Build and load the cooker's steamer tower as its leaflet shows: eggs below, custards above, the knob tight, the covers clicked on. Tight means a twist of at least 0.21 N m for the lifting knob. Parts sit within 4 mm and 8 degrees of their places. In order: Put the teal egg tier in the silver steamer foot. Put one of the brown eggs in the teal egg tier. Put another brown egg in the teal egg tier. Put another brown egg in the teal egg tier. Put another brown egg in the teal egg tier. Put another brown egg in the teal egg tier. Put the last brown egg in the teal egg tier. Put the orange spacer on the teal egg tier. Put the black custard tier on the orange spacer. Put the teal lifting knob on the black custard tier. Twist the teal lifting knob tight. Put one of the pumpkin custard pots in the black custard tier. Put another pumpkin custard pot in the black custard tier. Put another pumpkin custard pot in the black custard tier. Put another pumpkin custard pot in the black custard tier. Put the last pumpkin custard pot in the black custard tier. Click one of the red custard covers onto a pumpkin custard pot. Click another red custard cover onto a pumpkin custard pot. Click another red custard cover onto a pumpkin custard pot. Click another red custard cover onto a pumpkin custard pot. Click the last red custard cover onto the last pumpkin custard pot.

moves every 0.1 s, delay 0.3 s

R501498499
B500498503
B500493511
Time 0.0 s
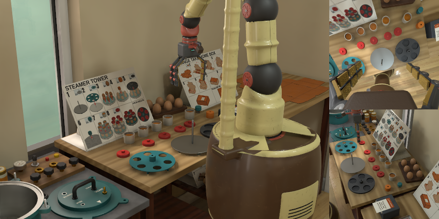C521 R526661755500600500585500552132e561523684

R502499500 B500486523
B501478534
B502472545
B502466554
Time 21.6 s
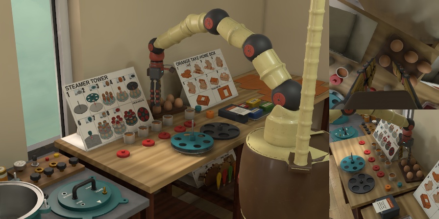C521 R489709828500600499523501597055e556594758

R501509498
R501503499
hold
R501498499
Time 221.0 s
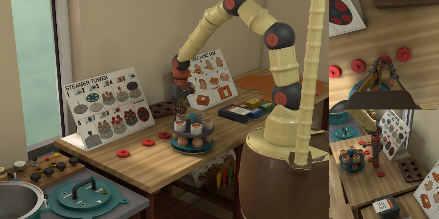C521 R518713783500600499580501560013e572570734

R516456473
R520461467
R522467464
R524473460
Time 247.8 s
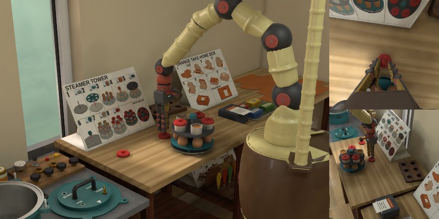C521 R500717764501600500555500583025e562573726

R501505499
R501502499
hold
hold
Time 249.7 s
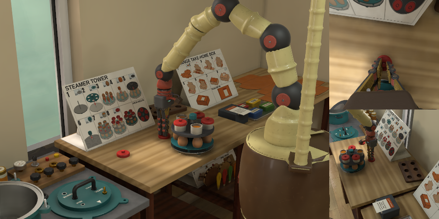C521 R500719764500600500555500583013e562573726

R506446496
R511447492
R517451488
R526464482
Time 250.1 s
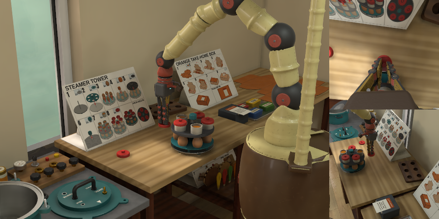C521 R500704763500600500555500583013e569566722

R532478478
R532495478
R528507481
R519513488
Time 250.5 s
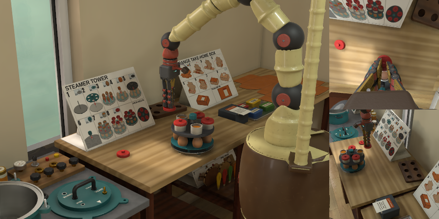C521 R507684758500600500555500583013e582556714

R510512494
R504506498
hold
hold
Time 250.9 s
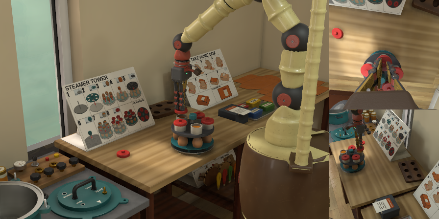C521 R519686751500600500555500583013e590553708

hold
hold
R501499500
hold
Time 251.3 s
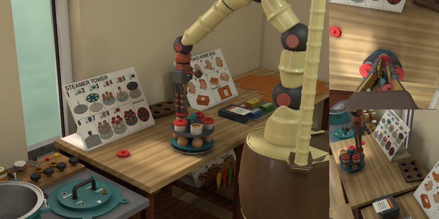C521 R519688750501600500555500583013e590553709

R501499500
R501499500
hold
hold
R501501499
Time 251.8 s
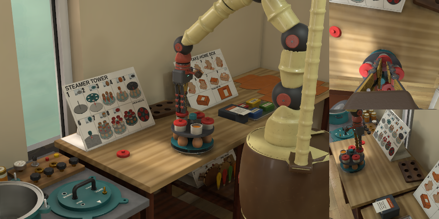C521 R519688751501600500555500583013e590553709

R501503499
R500504499
R500504499
R501504500
R502504500
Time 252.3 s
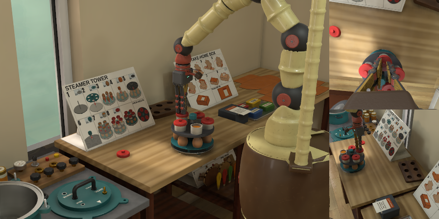C521 R519689750501600500555500583013e589553709

R502504500
R501505500
R501507500
R501509500
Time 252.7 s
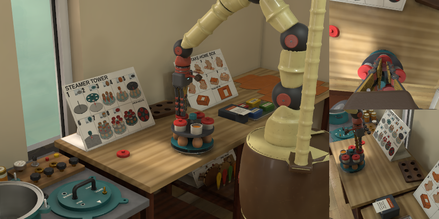C521 R519691750501600500555500583013e588554710

R501510500
hold
hold
R502503500
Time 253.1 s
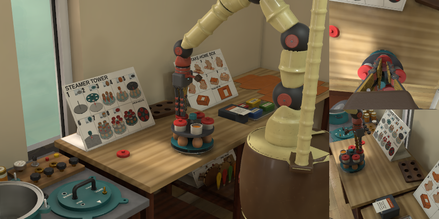C521 R519692750500600500555500583013e587555710

R502499500499500500510
R502498499499500500508
R502498499500500500500
hold
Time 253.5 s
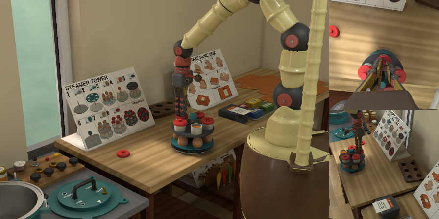C521 R519692750501600500555500583013e587555710

hold
hold
R501497500
R499491500
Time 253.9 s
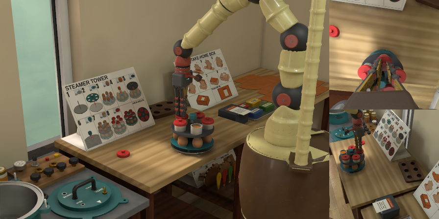C521 R519692750501600499555500583018e588554710

R496485498500500500503
R486486492
R474491485
R463500479
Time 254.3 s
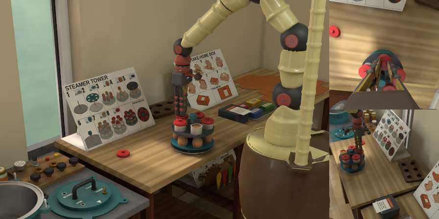C521 R518688750501600499555500583021e589553709

R455507476
R453512475
R454515475
R456517475
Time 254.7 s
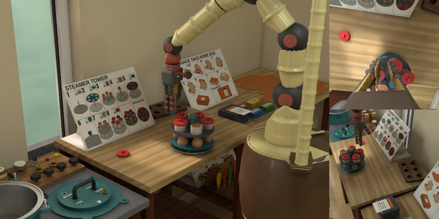C521 R506688743501600500555500583024e584555708

R456518475
R456520476
R456522477
R457523478
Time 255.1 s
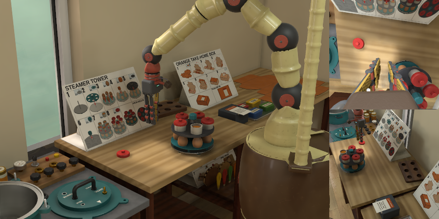C521 R486695732502600500555499583024e568562708

R459524479
R466524482
R475522486
R486518492
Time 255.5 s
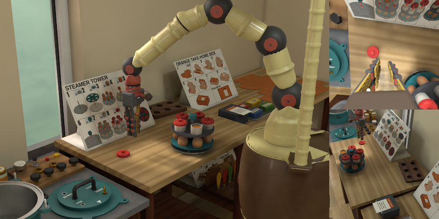C521 R464706720502600500555499583024e548575705

R494513498
R499506501
R501501501
hold
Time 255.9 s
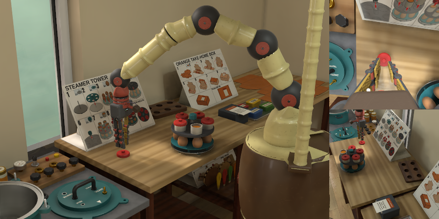C521 R457714716502600500555499583024e541582703

hold
R501502501
R501506501
R502509501
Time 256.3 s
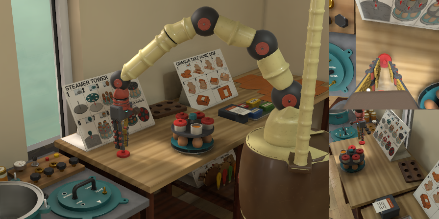C521 R456716716501600499555500583024e540583703

R501509501
R501507501
R502505501
R502502501
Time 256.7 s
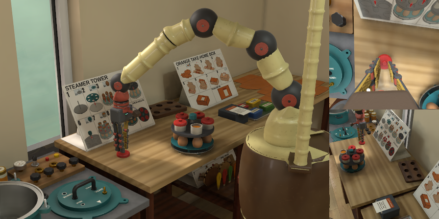C521 R456719716501600499555500583024e539584704

hold
R501499500
R501499500500500500490
R501499500500500500490
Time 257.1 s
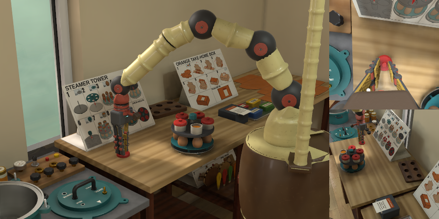C521 R456721716501600499555500583024e538586704

R501499501500500500482
hold
hold
hold
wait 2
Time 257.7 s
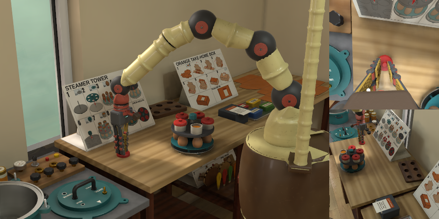C521 R456721716501600500555500583018e538586704

hold
hold
hold
hold
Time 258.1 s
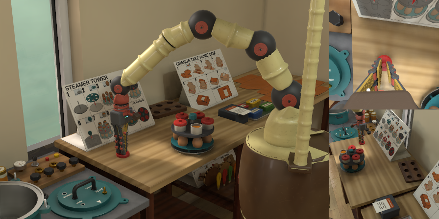C521 R456722716501600500555500583014e538586704

hold
hold
R502497501
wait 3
R501491500
R502483500
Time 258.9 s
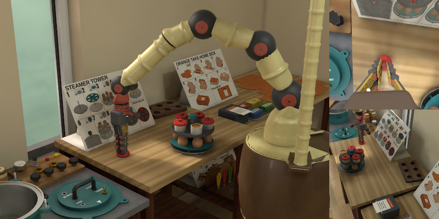C521 R457721716501600500555500583013e538586704

R505470501
R511462502
R521458503
R533459503
